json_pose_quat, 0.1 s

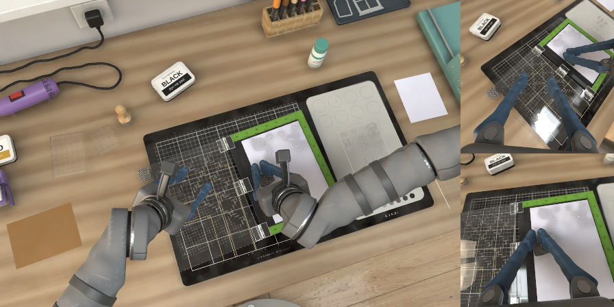R 501 -267 787, 62 -16 -77, -25 -97 0, 4. L 556 -118 842, 20 -61 -77, -95 -31 0, 44. Camera 345 -25 1768, 22 -20 -95, -61 -79 3
{"right": {"position": [0.501, -0.267, 0.787], "rotation": [0.044, 0.932, -0.120, 0.340], "gripper": 0.004}, "left": {"position": [0.556, -0.118, 0.842], "rotation": [0.202, 0.761, -0.551, 0.276], "gripper": 0.044}}

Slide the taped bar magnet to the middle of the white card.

{"right": {"position": [0.501, -0.266, 0.793], "rotation": [0.043, 0.932, -0.118, 0.340], "gripper": 0.007}}
